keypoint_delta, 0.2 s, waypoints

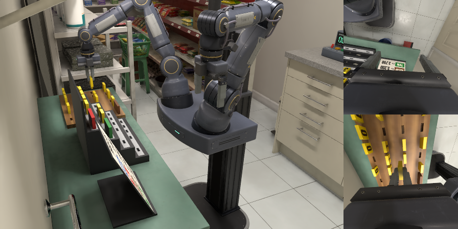R -411 558 1522, 0 100 1, 92 0 39, 11. L 117 393 912, 0 100 0, 49 0 -87, 110. Base. Camera 724, 0 45 89, 100 0 0

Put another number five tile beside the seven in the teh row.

R530483407510500503490500494 L500500500500500500500500500 B500500500
